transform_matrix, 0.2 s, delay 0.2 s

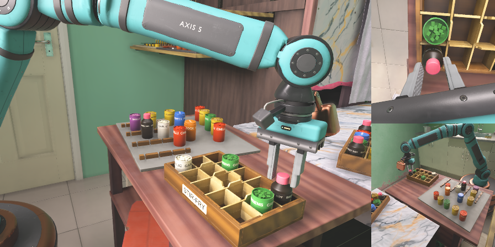R 725 -563 90, 0 0 -100, -35 94 0, 36. Camera 332 -891 347, 44 84 -31, 89 -46 2
matrix: -0.935 -0.355 -0.003 0.725 -0.355 0.935 0.003 -0.563 0.001 0.004 -1.000 0.090; gripper: 0.036

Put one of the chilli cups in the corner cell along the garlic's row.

matrix: -0.927 -0.375 -0.003 0.723 -0.375 0.927 0.004 -0.544 0.002 0.005 -1.000 0.119
